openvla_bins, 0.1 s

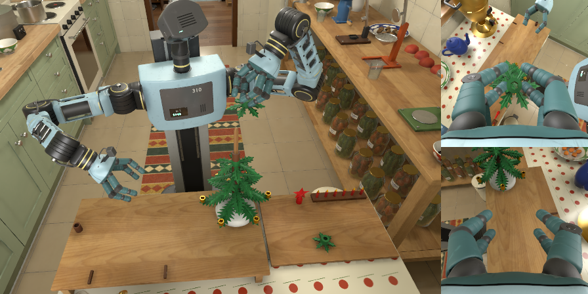R -260 111 909, 77 51 39, -8 67 -74, 69, tips 19 -43 131, 19 42 131, -19 43 131, -19 -42 131. L 63 -134 819, -54 80 25, -55 -56 62, 19, tips 19 18 131, 19 -17 131, -19 -18 131, -19 18 131. Base. Camera 948, -2 -74 -67

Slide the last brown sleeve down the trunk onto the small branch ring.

108 137 133 128 128 132 157 128 128 128 128 128 128 128 128 128 128 128 128 127 132 124 128 128 128 44 128 128 128 128 128 128 128 128 128 128 128 128 128 128 128
